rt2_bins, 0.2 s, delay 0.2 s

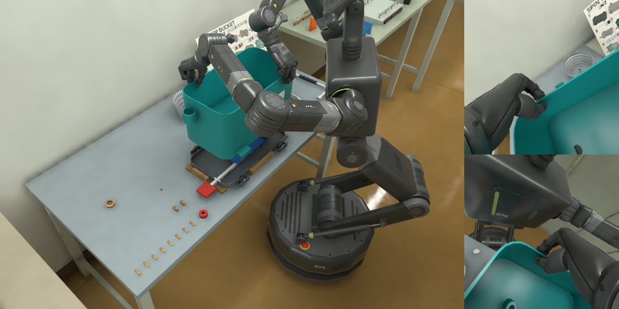R 259 35 1056, 0 0 -100, -85 53 0, 0, tips 15 39 124, 24 51 126, 7 52 125, -10 43 56, -22 42 51. L 565 112 1055, 0 0 -100, -85 53 0, 0, tips 13 -40 123, 20 -53 125, 6 -53 125, -10 -43 56, -22 -42 51. Base. Camera 260 1221 1848, 11 -70 -71, -99 -16 0

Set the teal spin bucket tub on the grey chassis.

0 128 128 115 128 128 128 255 128 128 128 128 128 128 128 129 129 128 128 128 128 128 128 128 128 115 128 128 128 254 128 128 128 128 128 128 128 128 128 128 128 128 128 128 128 128 128 128
